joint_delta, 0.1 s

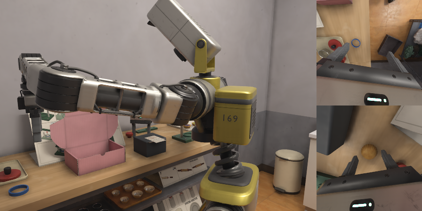R joints 72 54 -79 97 -101 87 -64, 460 -272 39, 0 0 -100, 96 28 0, 68. L joints 112 60 -100 90 -79 99 -98, 462 343 220, 0 0 -100, -78 63 0, 110. Torso joints 386. Base. Camera -198 823 434, 45 -88 -18, -89 -45 0

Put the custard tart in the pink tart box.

R482496493491486478497500 B500500500
